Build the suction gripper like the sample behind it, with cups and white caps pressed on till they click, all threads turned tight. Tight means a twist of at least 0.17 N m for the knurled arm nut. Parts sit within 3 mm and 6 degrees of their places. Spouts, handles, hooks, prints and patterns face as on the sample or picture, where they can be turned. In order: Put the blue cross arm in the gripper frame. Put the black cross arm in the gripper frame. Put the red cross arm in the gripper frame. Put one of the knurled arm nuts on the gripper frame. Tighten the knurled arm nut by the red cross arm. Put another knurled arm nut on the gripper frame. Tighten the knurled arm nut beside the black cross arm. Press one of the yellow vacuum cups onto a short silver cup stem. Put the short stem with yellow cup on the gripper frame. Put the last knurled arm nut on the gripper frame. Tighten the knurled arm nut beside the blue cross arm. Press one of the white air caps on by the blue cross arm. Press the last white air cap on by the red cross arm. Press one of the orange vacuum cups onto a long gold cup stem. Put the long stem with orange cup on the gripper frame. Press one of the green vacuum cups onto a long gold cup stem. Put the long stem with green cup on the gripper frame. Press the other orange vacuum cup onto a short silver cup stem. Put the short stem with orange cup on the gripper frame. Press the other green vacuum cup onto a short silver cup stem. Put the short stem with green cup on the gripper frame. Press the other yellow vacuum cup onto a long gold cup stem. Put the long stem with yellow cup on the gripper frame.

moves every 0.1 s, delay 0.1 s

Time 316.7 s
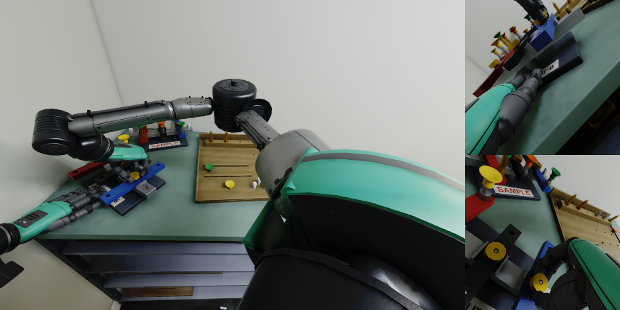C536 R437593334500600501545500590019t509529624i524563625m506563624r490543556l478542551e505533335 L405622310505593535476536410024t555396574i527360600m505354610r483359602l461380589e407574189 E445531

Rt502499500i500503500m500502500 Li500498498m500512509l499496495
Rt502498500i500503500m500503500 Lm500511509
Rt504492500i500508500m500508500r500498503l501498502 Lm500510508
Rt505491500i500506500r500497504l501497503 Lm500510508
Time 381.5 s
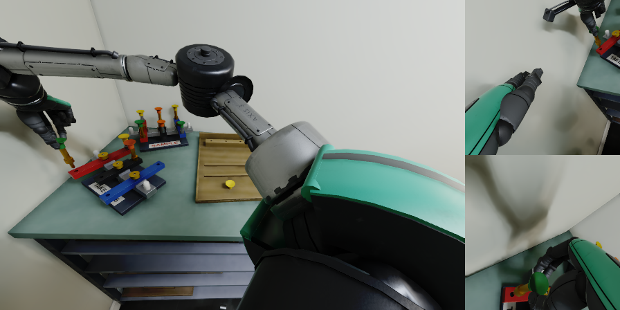C536 R392569336500600500445500583026t516525625i524566626m506568626r490543556l478542551e492521323 L417533248499600499582500443029t555396574i527357597m504346602r482355597l461379588e405520162 E445531

R501501500
R501503499501500500500
R502505499
R502505499502500501500
R502505500
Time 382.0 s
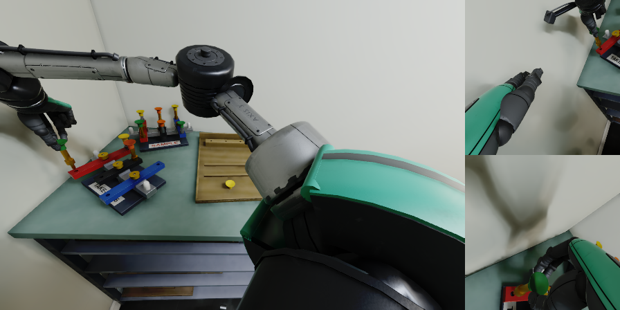C536 R392571336500600501445499583026t516525625i524566626m506568626r490543556l478542551e492521324 L417533248499600499582500443029t555396574i527357597m504346602r482355597l461379588e405520162 E445531

R501505499
R500505499
R500505500
R500505500
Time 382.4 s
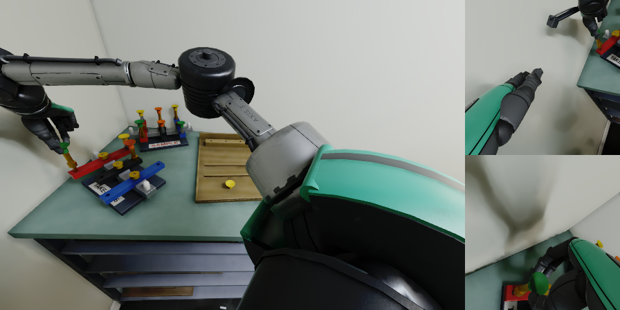C536 R392573336499600502445498583026t516525625i524566626m506568626r490543556l478542551e492522324 L416533248499600499582500443029t555396574i527357597m504346602r482355597l461379588e405520162 E445531

R500505500
R500505500
R500506500
R501506500
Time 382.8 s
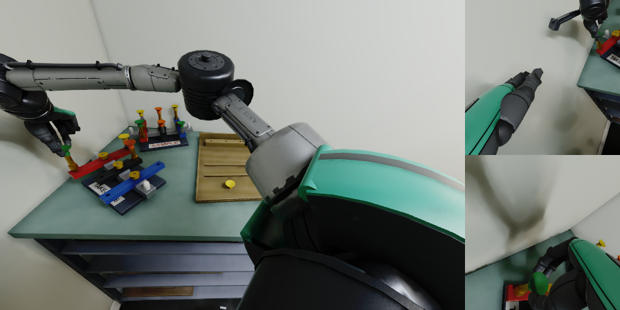C536 R392575336499600502445498583026t516525625i524566626m506568626r490543556l478542551e492523324 L417533248499600499582500443029t555396574i527357597m504346602r482355597l461379588e405520162 E445531

R501505500
R500504500 Ll500501500
R500503499
Ll499498497
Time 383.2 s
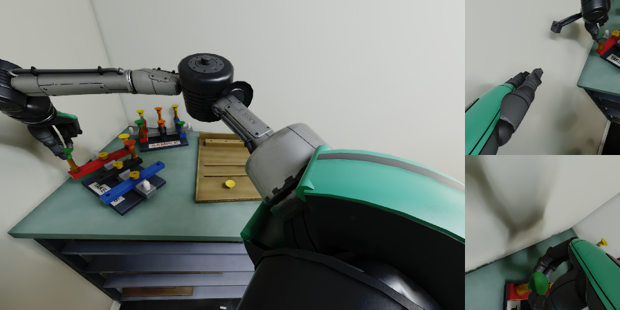C536 R392578336499600502445498583026t516526624i524566626m506568626r490543556l478542551e492524325 L417533248499600499582500443029t555396574i527357597m504346602r482355597l461380589e405520162 E445531

Rm499494497 Ll499496495
hold
Rt500507499i499496499m500496499
Rt500502500i500499500m501500501
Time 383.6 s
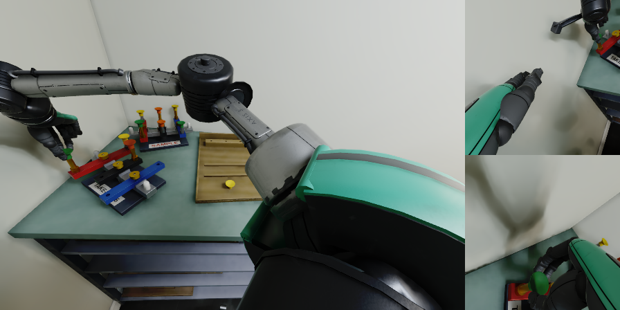C536 R392578336499600502445498583026t516526624i524566626m506567625r490543556l478542551e492524325 L416533248499600499582500443029t555396574i527357597m504346602r482355597l461380589e405520162 E445531

Rt500499500i500501500m501501501
Rt500499500i500502500m500502500
Rt500498500i500503500m500503500
Rt500498500i500503500m500503500
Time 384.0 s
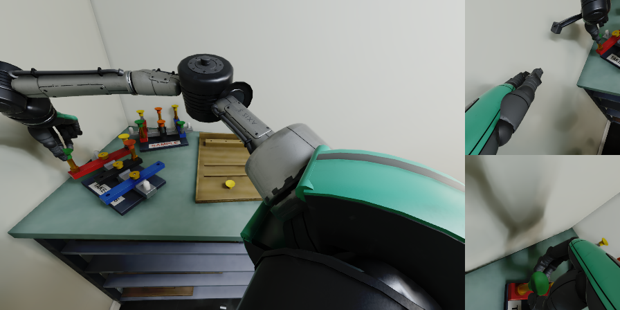C536 R392578336499600502445498583030t516524625i524568626m506569626r490543556l478542551e492524325 L417533248499600499582500443029t555396574i527357597m504346602r482355597l460380588e405520162 E445531

Rt500494500i500508500m500506500r500499502l500499501
Rt500496500i500506500m500504500r500499504l500500503
Rl500499503
Rr500499507l501498506
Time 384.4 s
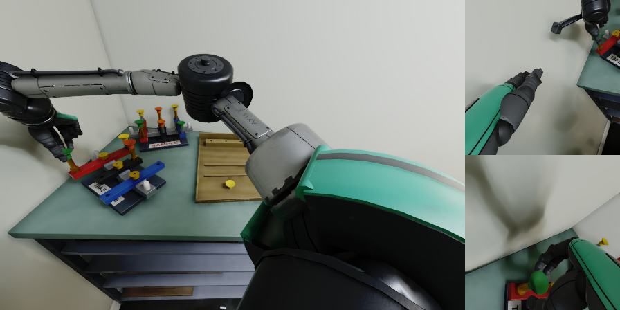C536 R392578336499600502445498583040t516519625i524575626m507574626r490542559l478541554e492524325 L416533248499600499582500443029t555396574i527357597m504346602r482355597l460380588e405520162 E445531

Ri499499499r500499505
Rr500499505l500500503
Rt499500500l500500502
hold
hold
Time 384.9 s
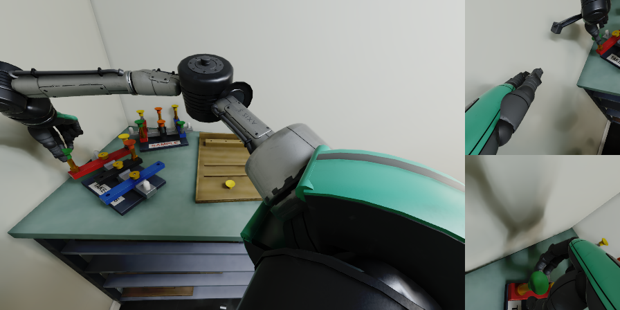C536 R392578336499600502445498583040t515519625i523574625m507574626r490540566l478539559e492524325 L417533248499600499582500443029t555396574i527357597m504346602r482355597l460379588e405520162 E445531

R501489501500501500500m500499499l501500501
R503479504500503500500e501490498
R511476518500508500500t500501500e507487500
R521480533500513500500
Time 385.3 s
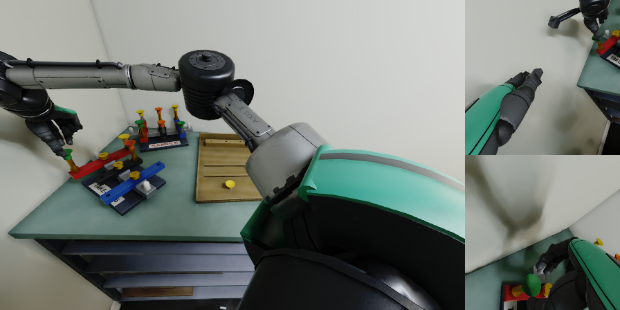C536 R394572339499600502449497586039t515519625i523574625m506573625r490540566l479539560e493521325 L416534248499600500582501443029t555396574i527357597m504346602r482355597l460379588e405520162 E445531

R531489542500516500500
R536495543500517500500
R540501540500517499500e524497513
R542503536500517499500
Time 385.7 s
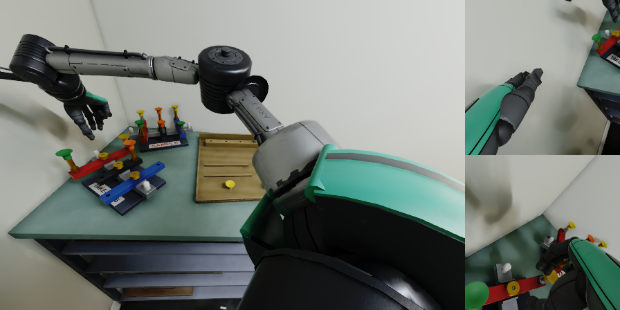C536 R408569356500600502471498596039t515520625i523574625m506573625r490540566l479539560e502520330 L416534248499600499582500443029t555396574i527357597m504346602r482355597l460379588e405520161 E445531

R545504532500517500500 Ll500501501
R546506529500517500500 Ll500498497
R548508526499517500500
R550508524499516499500e532501510
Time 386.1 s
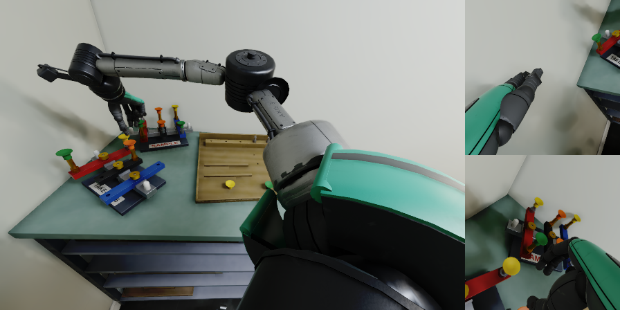C536 R427571369500600502496498600039t515520625i523574625m506573625r490540566l479539560e515521336 L416534248499600500582500443029t555396574i527357597m504346602r482355597l461380589e405520162 E445531

R551508521500516499500
R552508517500517499500
R553509514500517500500
R553508513500517500500
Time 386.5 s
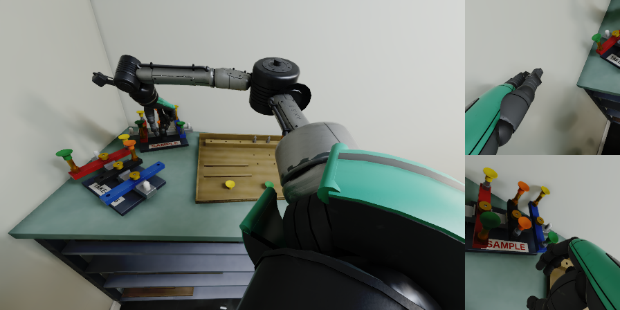C536 R449575377500600502520498598039t515520625i523574625m506573625r490540566l479539560e530523340 L416534248499600499582500443029t555396574i527357597m504346602r482355597l461379588e405520162 E445531

R553509510499517500500
R553510508499517499500e535509501
R554510505500516499500e535509499
R554509503500516499500
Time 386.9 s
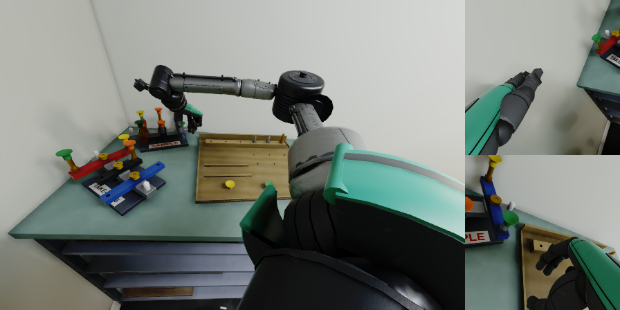C536 R472579380500600501543499590039t515520625i523574625m506573625r490540566l479539560e545527340 L416534248499600499582500443029t555396574i527357597m504346602r482355597l461379588e405520162 E445531

R555509501499517500500
R555509500499517500500
R554509498500517499500
R554509497500517499500
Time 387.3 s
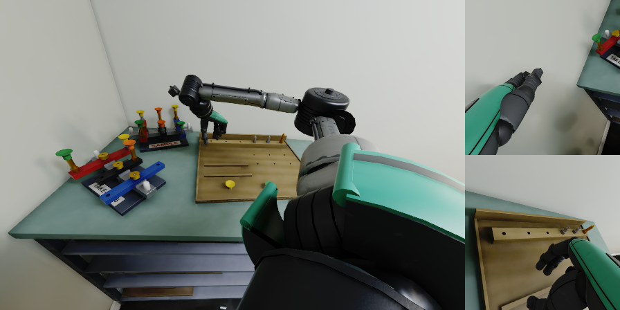C536 R495583380500600501563499577039t515520625i523574625m506573625r490540566l479539560e561535338 L416534248499600499582500443029t555396574i527357597m504346602r482355597l461379588e405520162 E445531

R554509495500517500500
R551510493499516500500
R537508494499511499500
R523504496500507499500e513506493
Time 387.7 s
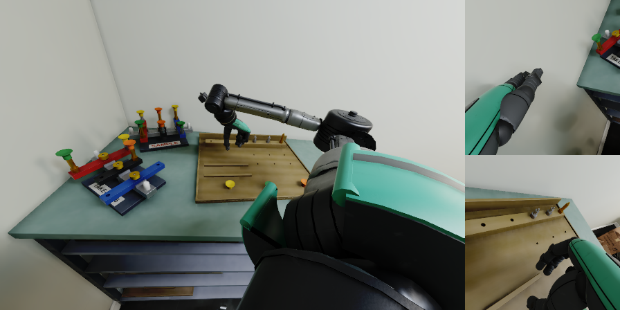C536 R515587378500600500578500562039t515520625i523574625m506573625r490540566l479539560e574544332 L416534248499600499582500443029t555396574i527357597m504346602r482355597l461379588e405520162 E445531

R515502498500505499500e510501495
R514502498500504500500 Ll500501501
R514503497500504500500 Ll499498497
R514502497500505500500
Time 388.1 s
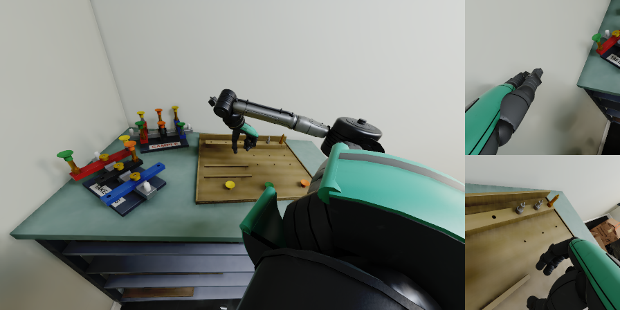C536 R521589377500600501582500557039t515520625i523574625m506573625r490540566l479539560e578546329 L416534248499600499582500443029t555396574i527357597m504346602r482355597l461380589e405521162 E445531

R514502497500505499500e508493494 Le501500500
R523503495500507499500e514491490 Le501500500
R538507491499511500500
R550509488499515500500
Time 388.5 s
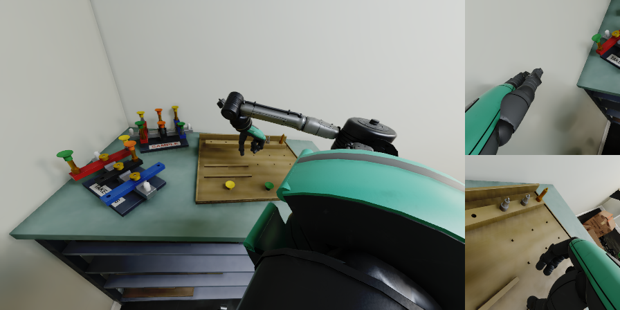C536 R532590375501600500588499547039t515520625i523574625m506573625r490540566l479539560e585543324 L416534248499600499582500443029t555396574i527357597m504346602r482355597l460379588e405520161 E445531

R553508486500517501500e529494470
R553510484500517500500e528485468
R553510483500517500500e523477468
R552510482499517500500e519472468
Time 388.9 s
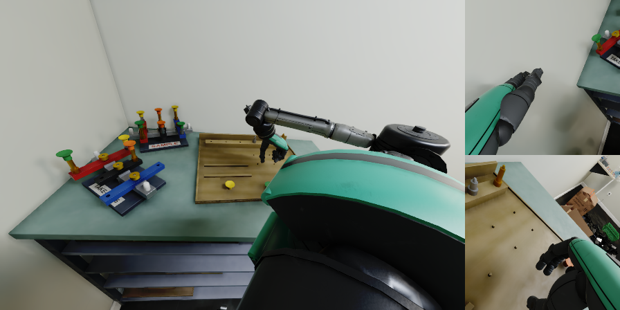C536 R554594369500600500597500524039t515520625i523574625m506573625r490540566l479539560e596538311 L416534248499600499582501443029t555396574i527357597m504346602r482355597l460379588e405520161 E445531

R551509481499517500500e515468468
R550508480500517500500e510467469
R550508479500517500500e509475470
R544508480500515500500e508487474
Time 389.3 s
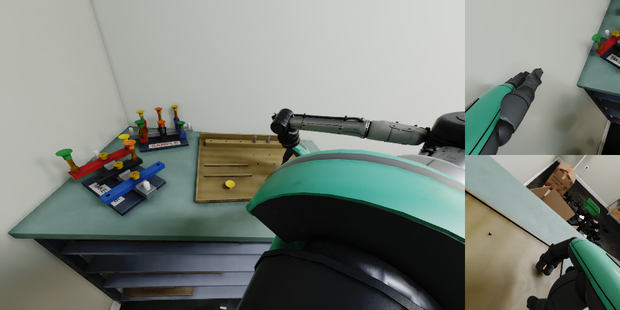C536 R575598361500600500600500500039t515520625i523574625m506573625r490540566l479539560e602526297 L416534248499600499582500443029t555396574i527357597m504346602r482355597l460379588e405520161 E445531

R534507484499512500500
R520506490499507500500
R508503496 Ll500501501
Ll500498497
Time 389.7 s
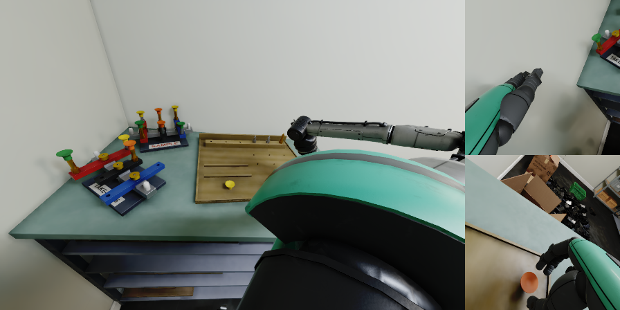C536 R585601356499600500599501488039t515520625i523574625m506573625r490540566l479539560e603524292 L416534248499600499582500443029t555396574i527357597m504346602r482355597l460379588e405520161 E445531

R500499500500500499500
R500499500
hold
R500503501500500499500
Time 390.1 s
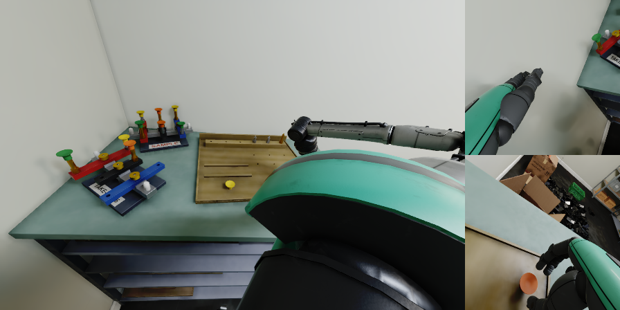C536 R585600356500600500599500488039t515520625i523574625m506573625r490540566l479539560e603524292 L416534248499600499582500443029t555396574i527357597m504346602r482355597l461379588e405520161 E445531

R501509504500500498500
R502513505500500498500
R501514503
R501510500500500499500
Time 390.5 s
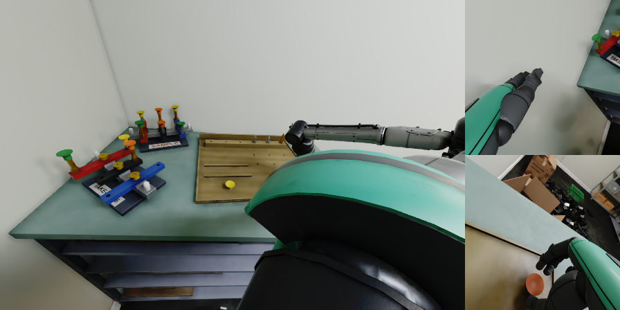C536 R586605358502600500599498488039t515520625i523574625m506573625r490540566l479539560e602525295 L416534248499600499582500443029t555396574i527357597m504346602r482355597l461379588e405520161 E445531

hold
hold
R499500500
hold
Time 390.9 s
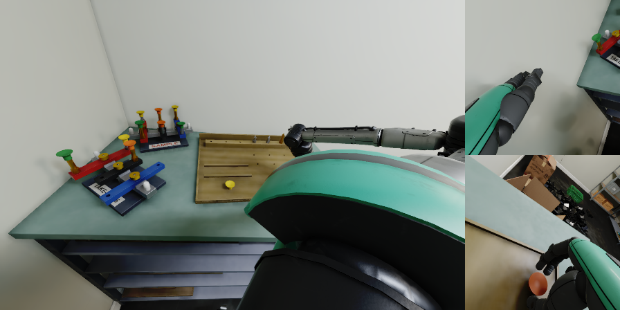C536 R586606358503600500599497488039t515520625i523574625m506573625r490540566l479539560e602525296 L416534248499600499582500443029t555396574i527357597m504346602r482355597l461379588e405520161 E445531

Rt500506499i500495500m500495500
Rt500512499i500490500m500490500
Rt500512499i500489500m500489500
Rt500501500i500489500m500498500
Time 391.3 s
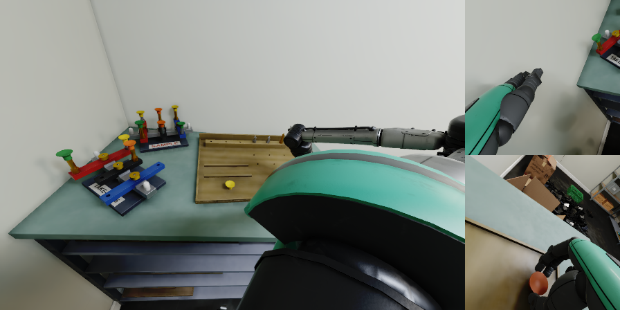C536 R586606358503600500599497488028t515525625i524568626m507568626r490540566l479539560e602525296 L416534248499600499582500443029t555396574i527357597m504346602r482355597l461379588e405520161 E445531

Rt501503499i500500499
Rt501508498i499500499m499498498r500500497l500500497
Rt501508498i499502499
Rt501508499i500498500m500496500 Ll500501501
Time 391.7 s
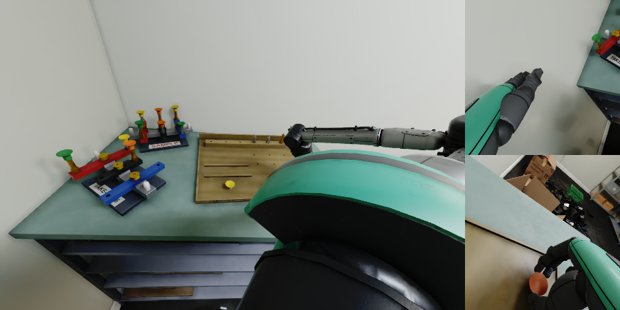C536 R586606357503600500599497488029t515525624i524568625m506569625r490540564l479539557e602525296 L416534248499600499582500443029t555396574i527357597m504346602r482355597l461379588e405520161 E445531

Rt500506499i500496499m500496499r500500497l501500498 Ll499498497
Rl501501498
hold
R499495502500499500500t501507499r500501498l500501498
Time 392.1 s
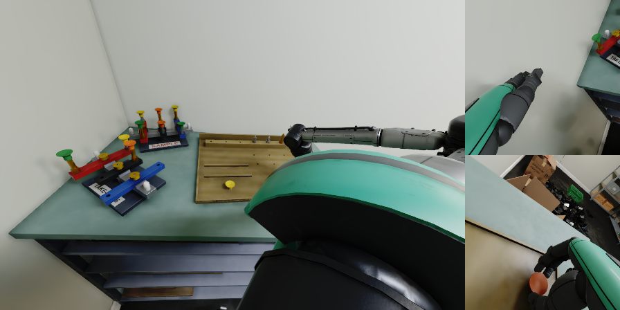C536 R586606358503600500599497488028t515525624i524567625m506568625r490540561l479540555e602525296 L416534248499600499582500443029t555396574i527357597m504346602r482355597l460380588e405520161 E445531

R498487504500498500500
R492482513500494500500
R483482527500487500500r500501499 Ll500498497
R475485538500483500500t500508498m500496499e492507522
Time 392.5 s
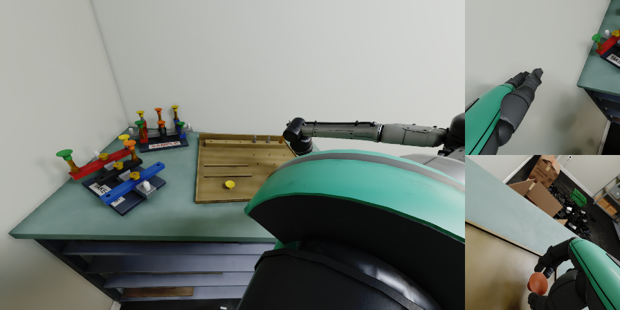C536 R582600363503600500600497498028t515525625i524567625m506568625r490541560l478541554e601525298 L416534248499600500582501443029t555396574i527357597m504346602r482355597l460379588e405520162 E445531

R473487542500481500500r500501499l500500499e490510525
R473489542500481501500t500509498r500501499
R473489541500481501500
R473489541501481500500m500495499r500500499
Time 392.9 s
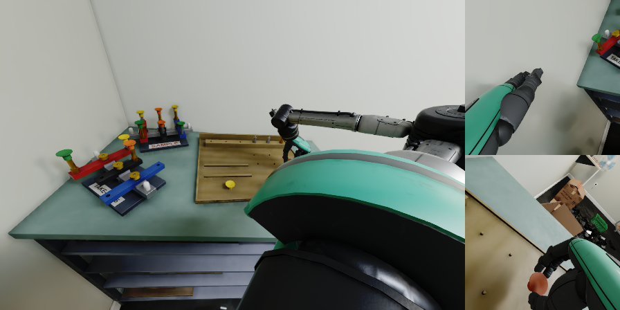C536 R570595381502600500597498525028t515525624i524568625m506568625r490542559l478541553e596528308 L416534248499600499582501443029t555396574i527357597m504346602r482355597l461380588e405520161 E445531

R473489541501481500500r500500499
R473490542500481500500
R473490542500481500500
R473491542501481500500
